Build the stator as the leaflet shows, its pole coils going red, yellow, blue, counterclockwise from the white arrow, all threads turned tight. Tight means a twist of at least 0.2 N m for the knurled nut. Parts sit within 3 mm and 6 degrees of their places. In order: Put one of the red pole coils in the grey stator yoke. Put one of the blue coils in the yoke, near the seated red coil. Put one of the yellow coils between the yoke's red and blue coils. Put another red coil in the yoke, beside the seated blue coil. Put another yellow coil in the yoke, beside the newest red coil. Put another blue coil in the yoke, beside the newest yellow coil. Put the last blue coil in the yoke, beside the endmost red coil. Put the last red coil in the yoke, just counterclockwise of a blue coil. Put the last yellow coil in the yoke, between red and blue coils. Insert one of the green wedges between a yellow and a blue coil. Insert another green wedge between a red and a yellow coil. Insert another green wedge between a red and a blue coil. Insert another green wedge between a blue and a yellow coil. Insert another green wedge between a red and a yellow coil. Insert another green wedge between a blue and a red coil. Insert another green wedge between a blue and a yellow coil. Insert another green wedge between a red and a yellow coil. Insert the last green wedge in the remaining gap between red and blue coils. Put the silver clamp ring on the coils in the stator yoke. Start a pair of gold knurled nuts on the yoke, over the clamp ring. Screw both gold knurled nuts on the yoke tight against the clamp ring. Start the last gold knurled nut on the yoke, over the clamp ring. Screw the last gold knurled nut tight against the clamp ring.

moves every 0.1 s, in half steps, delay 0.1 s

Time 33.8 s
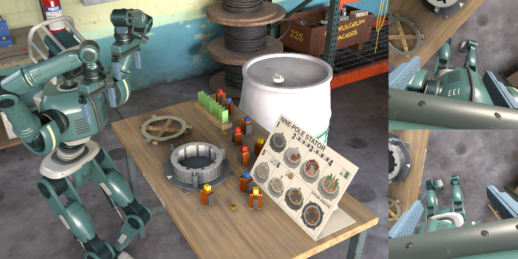C532 R410670554500600500446500416110e340642544 L426667627500600500446500416109e434641696

L532598520500488500460
L552608534500486500460
L566604546500484500462
L579594556500482500500
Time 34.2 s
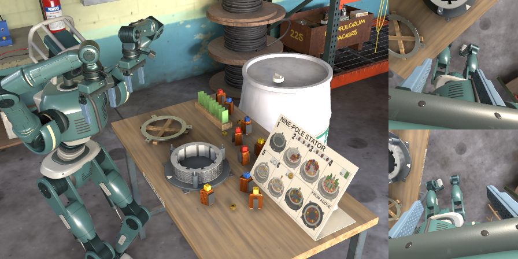C532 R410670554500600500446500416110e340642544 L432687631500600500453500412068e445650702

L587582562498482499500
L592572570499482497500e516572578
L593564575499480497500e505572576
L595558581500478496500e499576575
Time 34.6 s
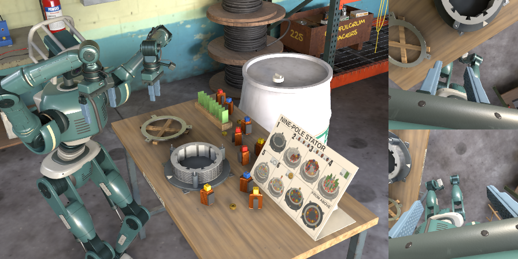C532 R410670554500600500446500416110e340642544 L449705644501600499465500406039e452665717

L595554583500478496500e495580570
L595548588498478495500e487580564
L592542593499478493500e481576558
L589538598501478494500
